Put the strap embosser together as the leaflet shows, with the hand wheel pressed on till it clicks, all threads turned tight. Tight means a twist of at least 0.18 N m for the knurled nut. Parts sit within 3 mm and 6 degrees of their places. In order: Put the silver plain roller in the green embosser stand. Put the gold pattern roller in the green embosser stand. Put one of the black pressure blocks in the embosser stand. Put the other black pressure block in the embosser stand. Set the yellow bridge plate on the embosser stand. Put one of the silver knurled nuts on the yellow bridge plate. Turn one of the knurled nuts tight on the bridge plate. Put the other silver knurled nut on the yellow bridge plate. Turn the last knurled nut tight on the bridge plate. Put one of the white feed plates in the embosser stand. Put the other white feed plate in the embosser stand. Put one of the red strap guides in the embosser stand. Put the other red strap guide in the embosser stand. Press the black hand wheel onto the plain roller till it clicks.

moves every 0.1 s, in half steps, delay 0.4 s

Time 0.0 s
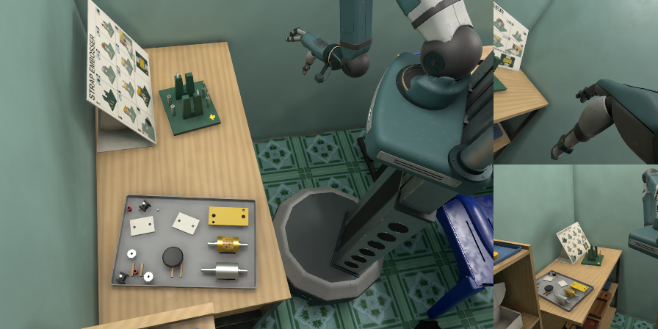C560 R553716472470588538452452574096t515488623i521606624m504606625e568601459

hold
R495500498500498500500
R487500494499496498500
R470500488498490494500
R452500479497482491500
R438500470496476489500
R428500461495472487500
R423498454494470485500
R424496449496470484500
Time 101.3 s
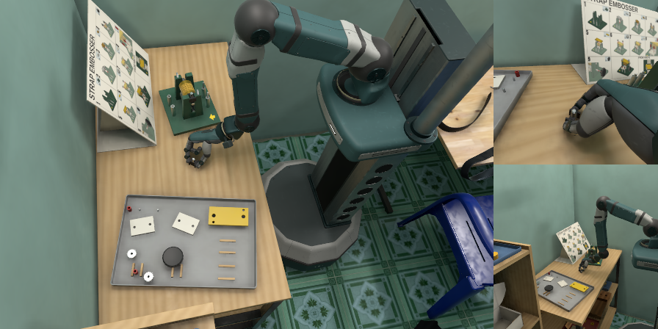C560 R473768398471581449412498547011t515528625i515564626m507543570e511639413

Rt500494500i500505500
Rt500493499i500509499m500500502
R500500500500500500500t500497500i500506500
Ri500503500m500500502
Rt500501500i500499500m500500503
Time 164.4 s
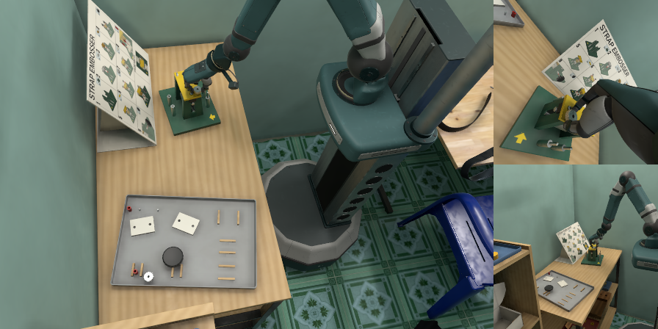C560 R474735446498598521400499492009t515529624i515562626m507544571e540603435

R502500506475534503500t508535484m500500497
R502500506476534505500
R503500508477536506500t511535485m500500497
R505500507477536506500
R505500507477534508500
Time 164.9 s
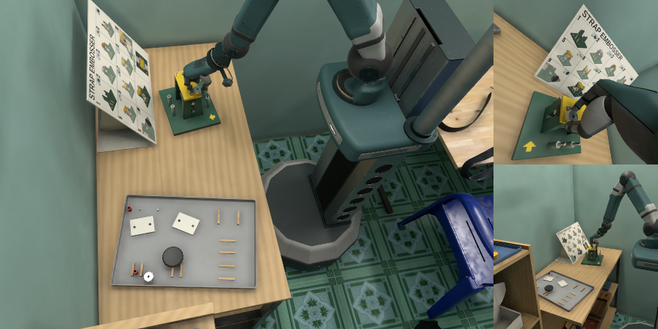C560 R474735446500600504401499515009t511530624i516562626m507544567e540603436

R507500508478532510500t514535484i506463481m500501498
R507502508480532510500
R507502506480528510500t516535484
R507500506488518507500
R504500505495508504500
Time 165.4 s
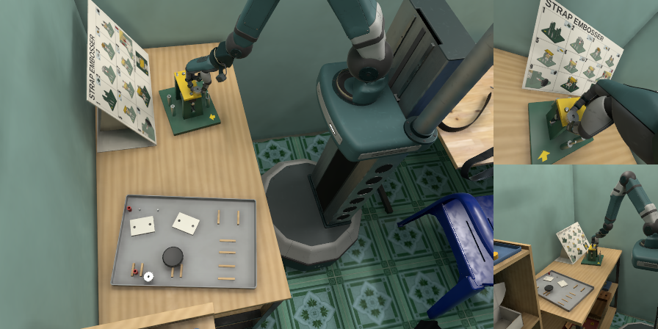C560 R474735446492598485410499544008t508530623i517562626m507544564e540603437

Rt517534485
hold
R499500498500500500500
hold
hold
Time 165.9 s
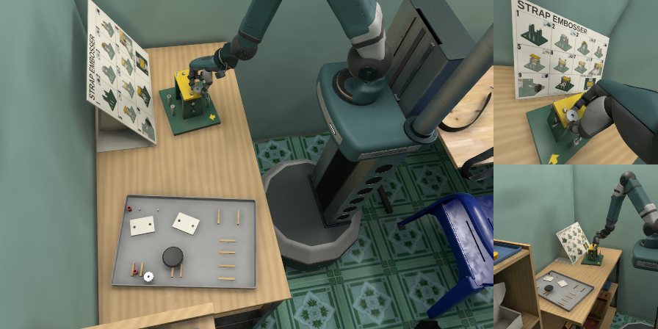C560 R474735447483596476418500557008t510531623i516563626m507545562e540604438

Rt516535484i507463481
Rt514530487i505468485
Rt507513497i502485496
Rt500499500i500501500
Rt500497500i499502500
Rt501495500i500504499
Rt503492500i500507499m500499504
Rt504493500i500506498m500498507
R501498502t503498500i499503499m500499509
Rt502501501i499499500m499499507
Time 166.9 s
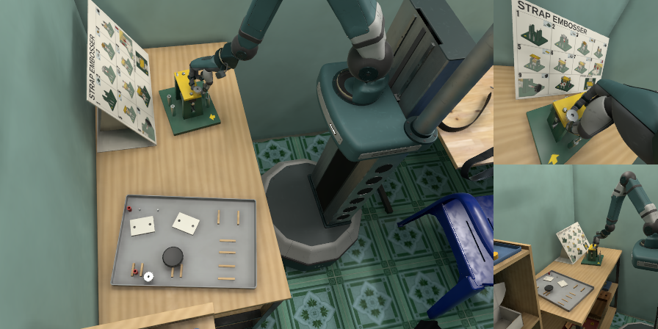C560 R474735447483596476418500557012t510529624i516566627m507545562e540604438

Rm499500505
hold
Rt501501500i500499500
R499500498m500501501
hold
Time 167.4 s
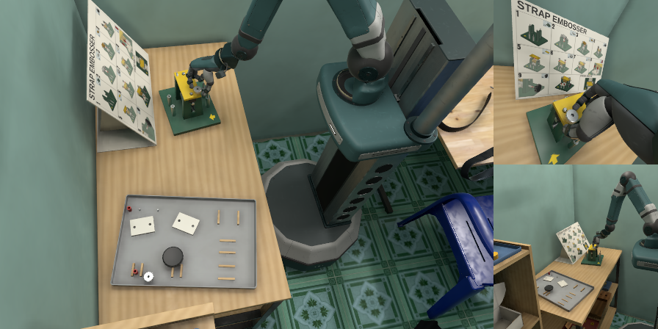C560 R474735447483596476418500557020t514522624i515572625m507543571e540604438

R497500499509486495500
R497500497521468488500
R496500495529456485500
R496500495531452486500
R495498493534450488500
R497500492533450492500
R499500492535450496500
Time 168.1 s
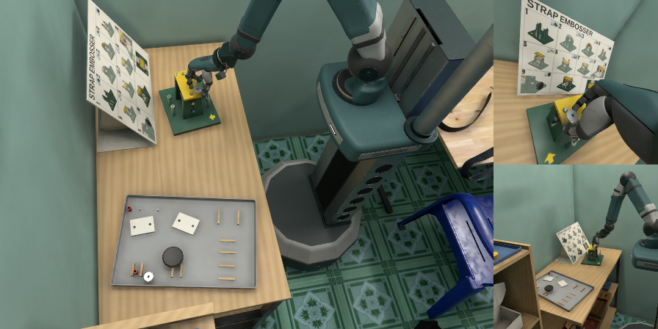C560 R474735447489598482413499549018t515524624i515571626m506544574e540603437

R502500493533452498500t500503500i500495500
R502500493523468500500t500505500i500494500
Ri500494500
R499502498502498499500t500505500i500493500
R500502500t500499500i501493500
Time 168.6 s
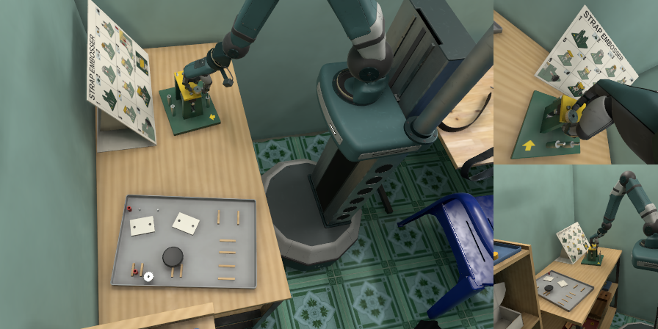C560 R474735446500599510400499506018t515524624i515571626m506544574e540603436

Rt501510498i502489497m500500499
Rt502524492i504477491m500500497
Rt504536485i506467483
R502500499t504536484i507466483m500500497
R500500500493510498500t504536484i507465483m500500497
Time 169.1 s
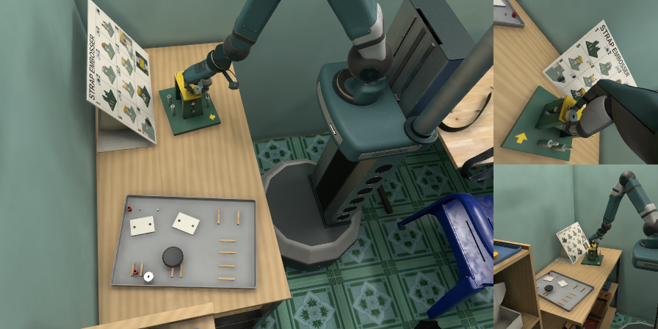C560 R474735446498598521400500491013t515527625i515564627m506544574e540603435

R501500502483522500500m500500497
R501500502477532500500m500500497
R500500504477534502500m500500497
R500500504477534502500
R502500506478534504500t506534485i506466483m500500497
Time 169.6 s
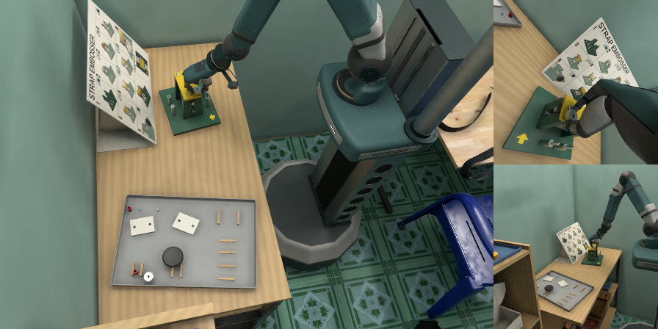C560 R474735446499599517400500496009t516529624i515563626m506544570e540603435

R502500506479534506500t508533486i506467484m500500497
R503500508479534506500t510535485i506465483
R505500507479532508500m500501498
R505500507478532510500t512535485
R505502507478532510500
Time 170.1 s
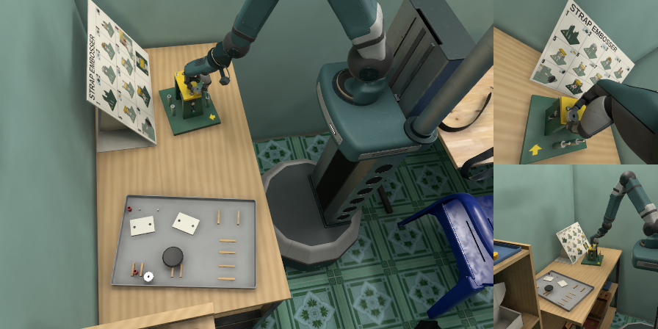C560 R474735446499600496403500526008t510530624i517563626m506544566e540603436

R507502506481530511500t516534485
R507500506488520507500
Rt519534485
hold
hold
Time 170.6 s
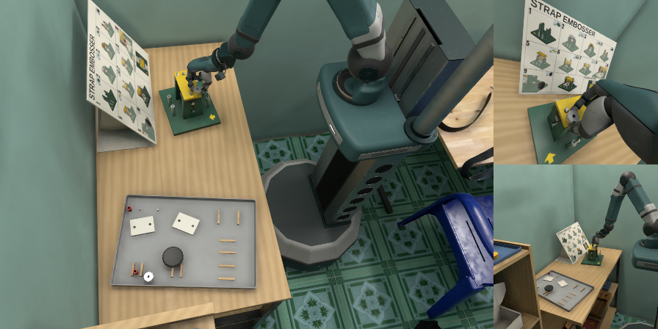C560 R474735446487597479415500552007t506531623i517562626m506545563e540603437

R500500500500500500500t520534485
hold
Rt521534484
hold
R500500500t522534484i505466483
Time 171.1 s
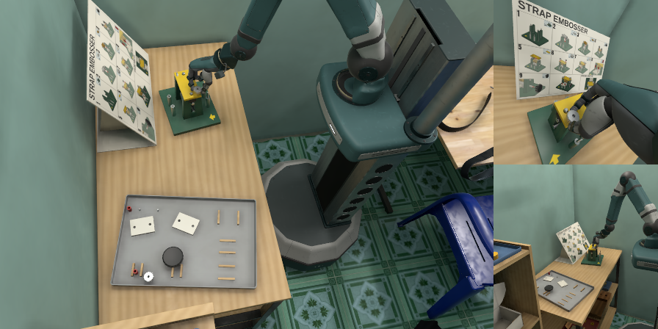C560 R474735446484596476418500557007t506532623i517563626m506545563e540604438

hold
Rt523534484
R500500500
Rt516529489i504471487
Rt507512497i501489496
Rt499499500i500501500
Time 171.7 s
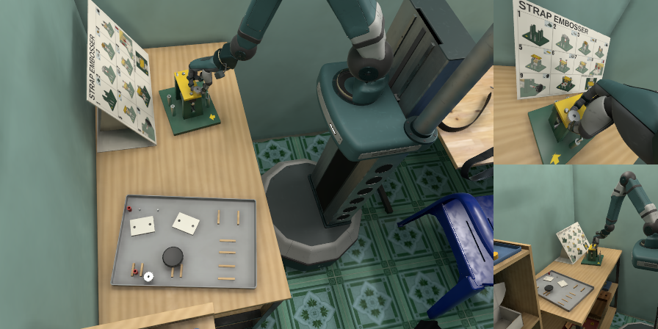C560 R474735446484596476418500557007t507532623i517563626m506545563e540604438

Rt499497500i500503500
Rt500495500i500504500
Rt505492500i500506499m500499504
Rt507494501i499505499m500498507
Rt506497501i499502500m500498508
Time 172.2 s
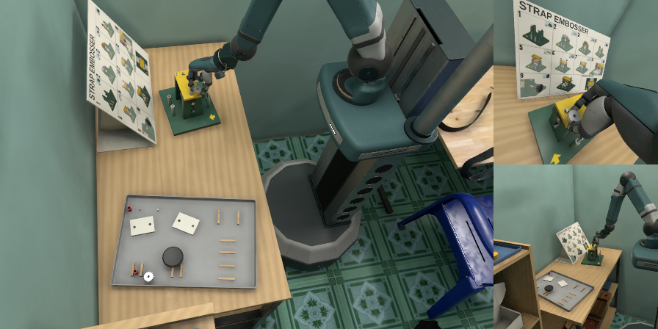C560 R474735446484596476418500557009t507531623i516565626m506545563e540604437

Rt504500501m500500506
Rm500500504
hold
Rt501501500m500500502
hold
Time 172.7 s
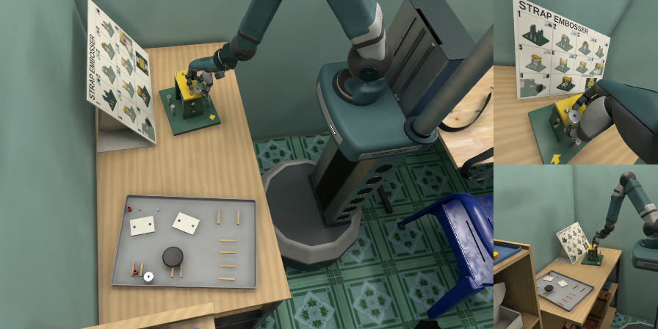C560 R474735446484596476418500557019t513523624i516571625m506543569e540604438

R500500500502498499500
R501500502511486494500
R499500503523468487500
R498500501531456484500
R497498497531452486500
R497498492533452490500
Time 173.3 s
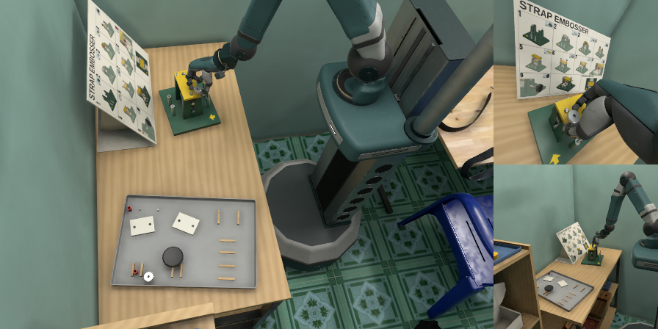C560 R474735446485596477417500556018t515524624i516571626m506543574e540604438

R499500492534450494500
R499500492535450496500
R502502493533452498500t500505500i499494500
R500500494522470501500
R500500496508488499500t500505500i500493500
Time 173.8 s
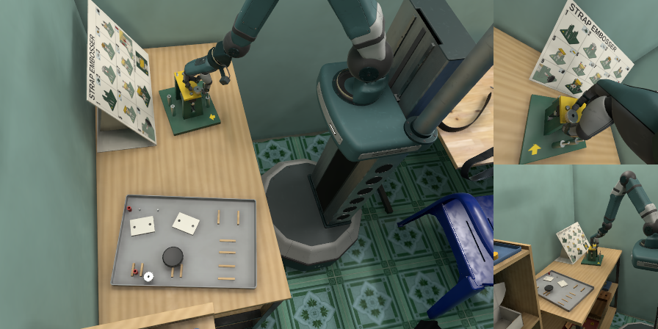C560 R474735446500600501402500519018t515524624i516571626m506543574e540603436

Rt501500500i501492500
R500500500500500500500t501501500i501496499
Rt501513496i502485495m500500499
R502502499t503527491i505474489m500500497
Rt503534486i506468485
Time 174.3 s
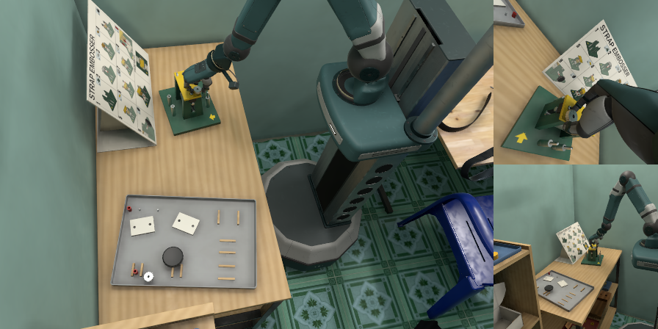C560 R474735446498598521400500491012t515527625i515566626m506543574e540603435

Rt503529489i504472488m500500497
R500502496491510499500t502531488i502468485m500500497
R500500500482524498500t505534485i505466483m500500497
R500500504477532500500m500500497
R501500504477534500500t508534485m500500497
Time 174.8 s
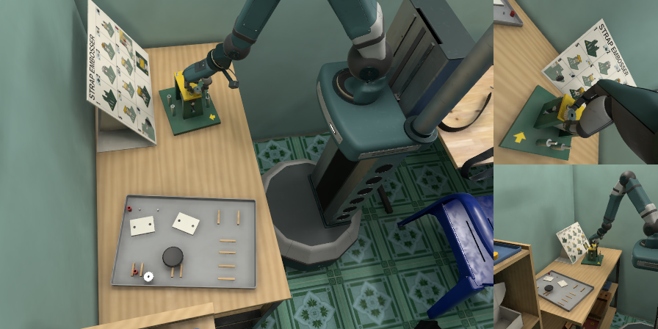C560 R474735447498598521400499492009t516530624i518563626m506543571e540603435

R501500504477534502500m500500497
R501500504478534504500
R502500506477534506500t512533485m500500497
R504500505477534506500
R504500505477534508500t515533485m500501498
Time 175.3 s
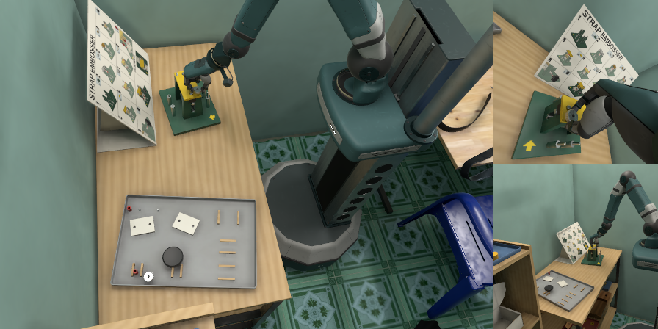C560 R474735446500600504401500514008t510530624i516563625m507543567e540603436

R504500505478532510500
R504502505478532510500t518532486m500501499
R505502507481530511500
R505500507488520507500
Rt518533485
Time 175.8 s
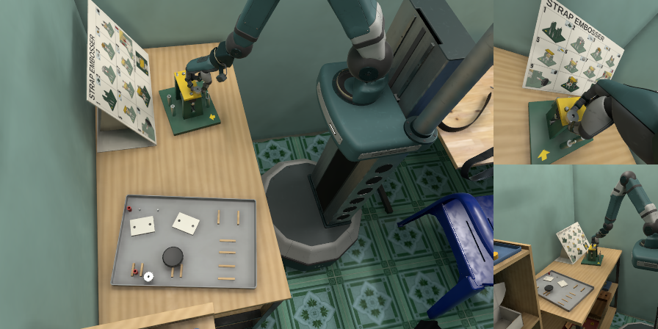C560 R474735446492599485410500543007t507531623i517563625m507544563e540603437

hold
Rt520532485
Rt514527490i503471487
Rt507510498i501489497
Rt500499500i500501500
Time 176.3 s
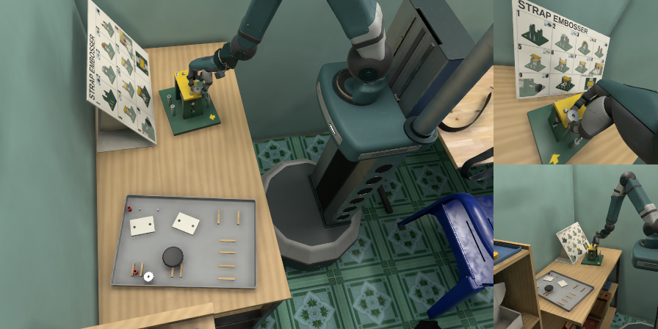C560 R474735446484596476418500557007t508532623i517563626m507545563e540604438

R501500504t500497500i499503500
Rt500495500i499504500
Rt504493501i498506500m500499505
Rt506494501i498505499m500498507
Rt506497501i498502499m500498508
Rt504499501m500500506
R500500500m500501505
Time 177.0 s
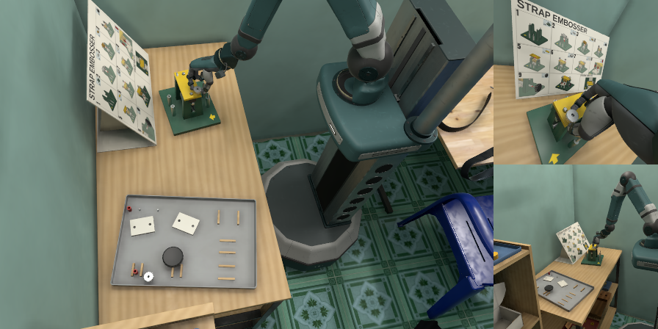C560 R474735447484596476418500557013t507528623i517567626m507545563e540604438

Rt502500500i500499500m500500502
Rm500501502
hold
hold
hold
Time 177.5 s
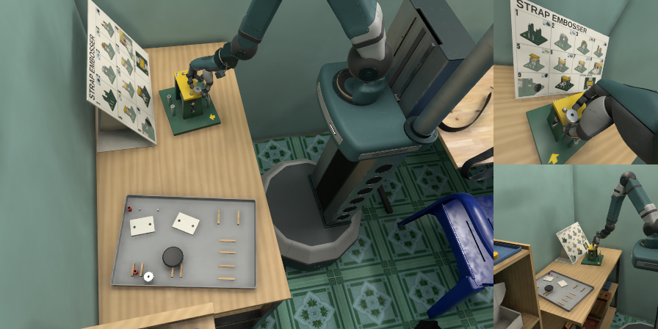C560 R474735447484596476418500558019t514523624i515571625m507543573e540604438

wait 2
R500492500
R499486498
R497480486500496500500
R495482468500492500500t500498500i500502500
R488492438502484499500
R484508410502476499500
R479518392502470499500
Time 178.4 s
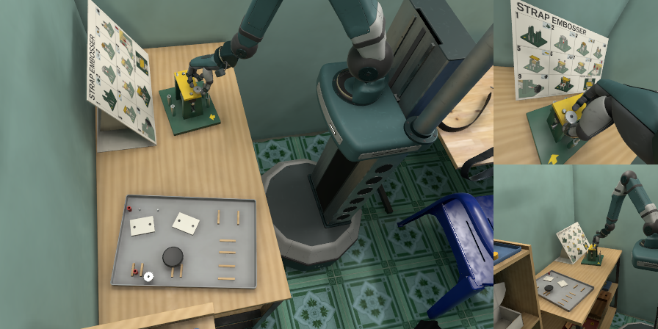C560 R474733446483596476418500557018t515523624i515570625m507544574e541603438

R477522387502470499500
R479524384502470499500
R478524382502470499500
R480524382502470499500
R480522382503470501500
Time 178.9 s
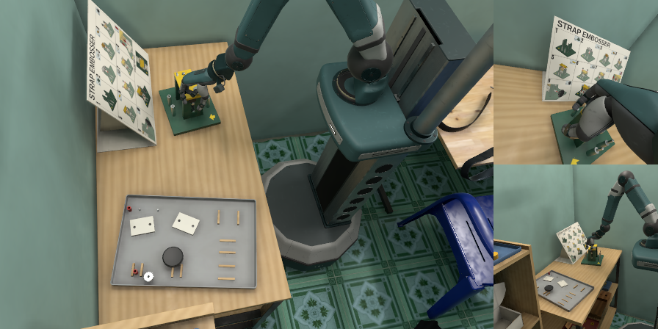C560 R471734427489596475409500541021t515522624i515572625m507544574e540603430

R480522382503472501500
R480522382502474499500
R480524382502474499500
R482524381503474501500
R482522383501476502500
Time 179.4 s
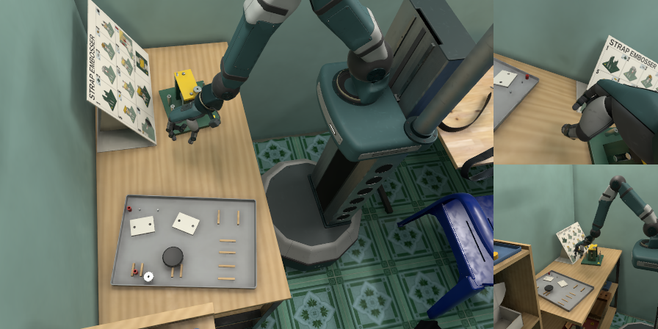C560 R465740398496597476401499515021t515522624i515572625m507544574e533609418

R480522384501478502500
R480522384503478501500
R480524384503478501500
R480524384503480501500
R480522384501480502500
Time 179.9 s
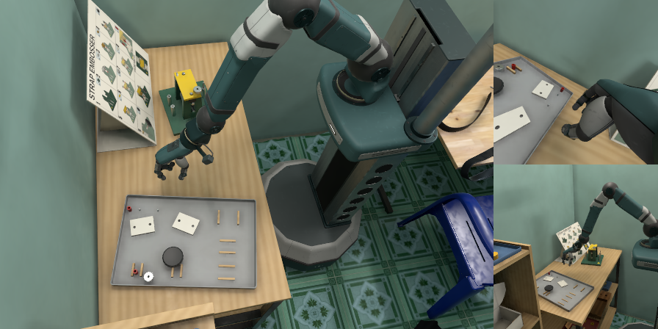C560 R460746369501597477400500492021t515522624i515572625m507544574e528617403

R481522385501482502500
R481524385503482501500
R481524385503482501500
R482522387501484502500
R483526397501486502500
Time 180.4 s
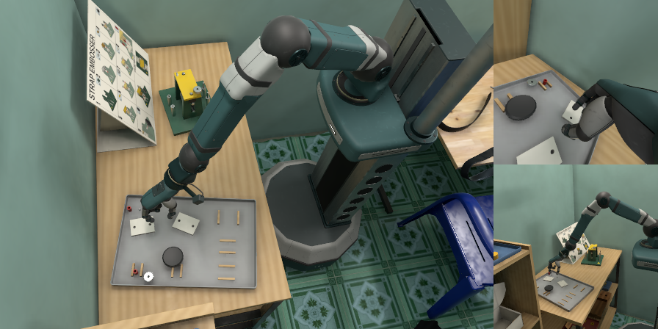C560 R455752340505598481404500473021t515522624i515572625m507544574e525630389

R485528414501488502500
R490526444501492502500
R496520472
R498510490
hold
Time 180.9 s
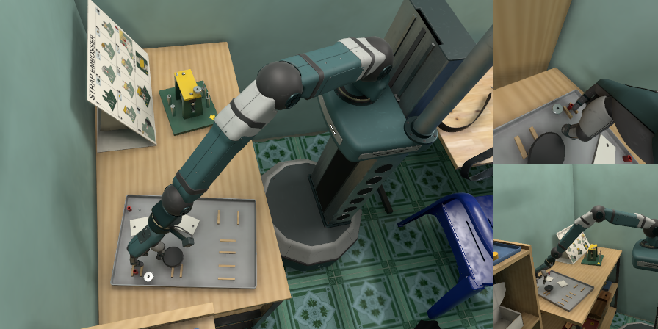C560 R450758312508598484409500459021t515522624i515572625m507544574e524647377

hold
hold
hold
hold
hold
R499500503
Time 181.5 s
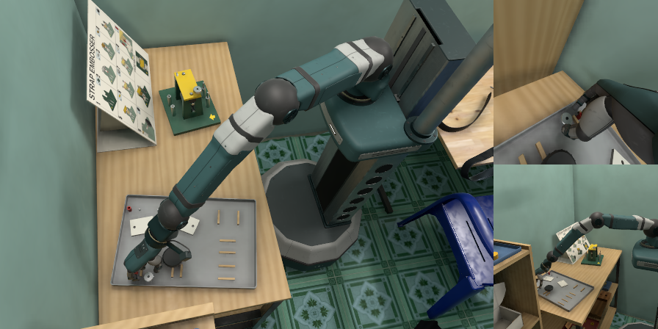C560 R449762306507598484410500457021t515522624i515572625m507544574e524656373

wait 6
R501508497
R502518495500498500500
R502522495
R500520496
R502514499
hold
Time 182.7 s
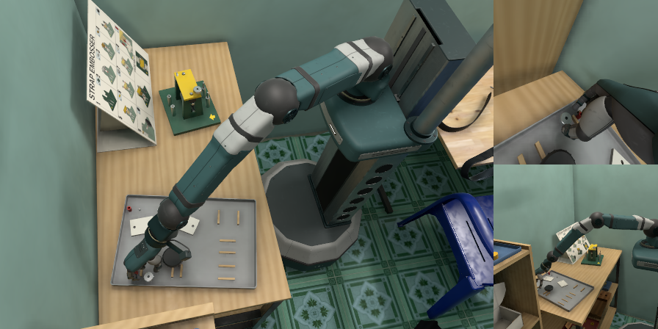C560 R449762306507598484410500457021t515522624i515572625m507544574e524657373

hold
Rt500505500i499496500
hold
Ri500496500
Rt500504500i500495500
